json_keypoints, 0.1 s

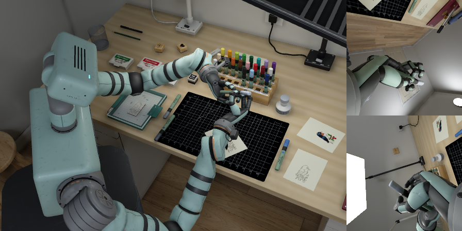R 586 32 332, 29 62 73, 81 25 -53, 17, tips 14 19 90, 14 60 91, 5 36 62. L 569 56 303, 31 -77 55, 23 63 75, 5, tips 13 -31 105, 18 -49 105, 4 -49 105. Camera 239 -738 1195, 11 65 -75, 96 -27 -10
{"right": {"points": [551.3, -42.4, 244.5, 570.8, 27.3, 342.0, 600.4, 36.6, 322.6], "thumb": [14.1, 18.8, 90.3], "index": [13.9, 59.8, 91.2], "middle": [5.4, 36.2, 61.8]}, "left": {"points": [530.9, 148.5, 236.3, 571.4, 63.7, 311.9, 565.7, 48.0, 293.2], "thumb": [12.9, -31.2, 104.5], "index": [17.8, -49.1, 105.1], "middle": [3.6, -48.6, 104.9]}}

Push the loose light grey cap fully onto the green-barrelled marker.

{"right": {"points": [563.4, -61.2, 256.2, 574.3, 17.9, 347.6, 606.2, 24.9, 330.3], "thumb": [14.3, 19.0, 90.3], "index": [13.2, 60.0, 91.0], "middle": [5.4, 36.5, 61.4]}, "left": {"points": [531.2, 148.1, 236.2, 571.1, 61.6, 309.9, 566.5, 49.1, 294.9], "thumb": [14.0, -43.5, 100.4], "index": [17.1, -41.2, 102.2], "middle": [4.0, -44.6, 103.6]}}
